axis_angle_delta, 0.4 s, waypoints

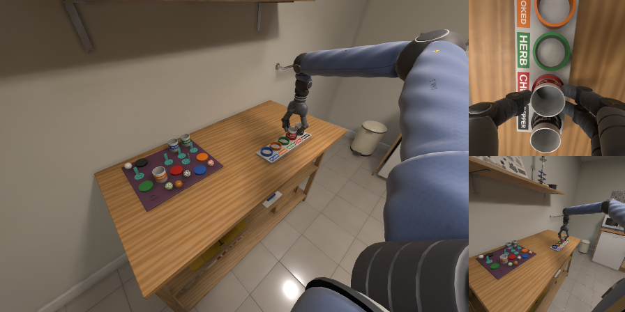R 811 -718 69, -1 -1 -100, 95 30 -1, 44, tips 0 -34 177, 15 33 178, -15 33 178. Base. Head -24 40. Camera 134 -44 626, 70 -31 -65, -41 -91 0

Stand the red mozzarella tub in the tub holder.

position: 0.0 0.0 0.0; rotation: 0.18 -0.97 -0.19 0.1; gripper: 5.0; thumb: 0.0 -0.3 0.0; index: 0.0 0.3 0.0; middle: 0.0 0.3 0.0
